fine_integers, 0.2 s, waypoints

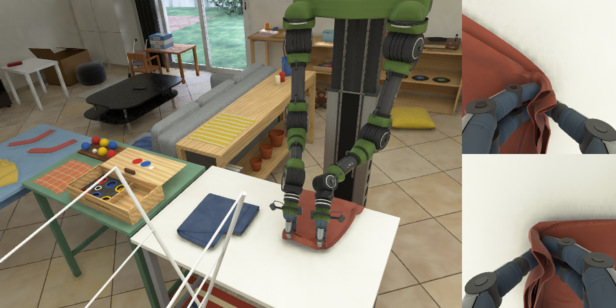R 670 -8 820, 17 4 -98, -96 -22 -17, 0, tips 0 -5 145, 12 10 148, -12 11 148. L 653 113 816, 23 6 -97, 94 26 24, 0, tips 0 7 145, 12 -8 147, -12 -7 148. Base. Camera 1618 425 1852, -69 -50 -52, -53 84 -9
66969,-782,82038,-23459,18691,-1604,0,0,-472,14512,1152,1035,14808,-1152,1076,14764,65294,11333,81577,18078,23655,2891,0,0,717,14470,1151,-767,14690,-1152,-677,14764,0,0,0

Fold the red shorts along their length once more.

66848,-829,82105,-23460,18681,-1634,0,0,2578,12475,1152,-1695,13329,-1152,-1536,13368,65179,11333,81646,18064,23646,2917,0,0,-2202,12594,1152,1683,13353,-1151,1999,13243,1724,-92,17
